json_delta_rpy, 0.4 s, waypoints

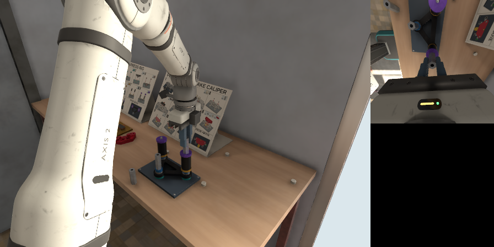R 546 192 161, 0 0 -100, 100 8 0, 18. Base. Camera 46 -217 571, 68 56 -47, 63 -78 -1

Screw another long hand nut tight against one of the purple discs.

{"arm": {"position": {"x": 0.2, "y": 0.1, "z": 0.7}, "rotation": {"roll": 0.0, "pitch": 0.0, "yaw": -31.2}, "grip": 0.13}, "base": {"forward": 0.1, "left": 0.0, "turn_left": 0.0}}
